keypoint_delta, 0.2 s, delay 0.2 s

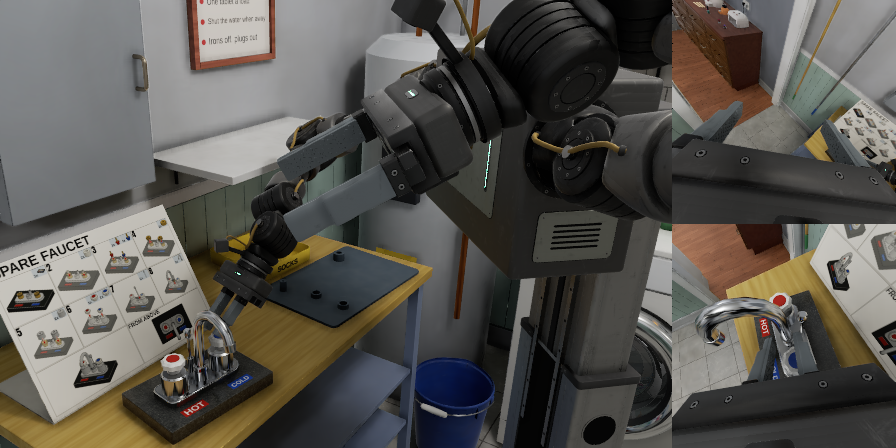R -215 619 1007, -51 71 -50, -70 0 72, 26. L -24 151 445, -87 48 -9, -12 -4 99, 110. Base. Camera 758, 1 37 93, 100 -2 0

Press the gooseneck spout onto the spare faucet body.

R539445539501500499501500499 L501500500 B500500500
